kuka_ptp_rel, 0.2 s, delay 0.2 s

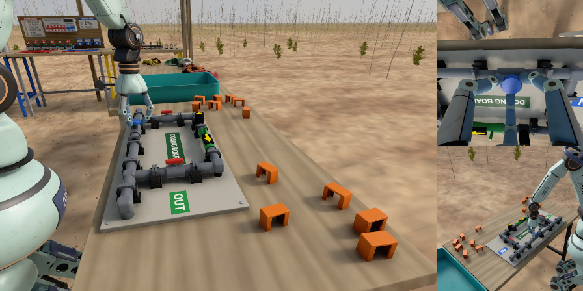R joints -26 10 130 -8 36 -10, 287 142 912, -6 -5 -100, 73 68 -8, 33, tips 0 -22 146, 23 13 146, -21 14 146. Torso joints 251. Base. Camera 150 -676 1197, 43 79 -43, 88 -48 -1

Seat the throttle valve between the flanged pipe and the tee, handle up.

PTP_REL {A1 0.22, A2 -0.31, A3 0.42, A4 0.26, A5 -0.70, A6 -0.51}
GRIP(18.8)
